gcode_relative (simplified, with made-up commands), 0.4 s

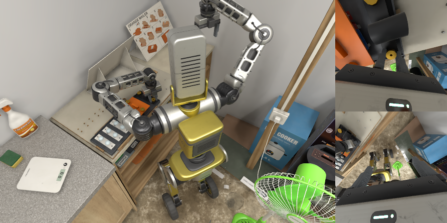R 317 -250 438, 0 0 -100, 0 -100 0, 110. L 387 53 57, 0 0 -100, 0 -100 0, 27. Base. Camera -504 320 1088, 58 -23 -78, -43 -90 -6

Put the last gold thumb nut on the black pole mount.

T2 G91 G1 X0.4 Y0.4 Z-1.7 A0.1 B0.0 C-12.0 S0.0
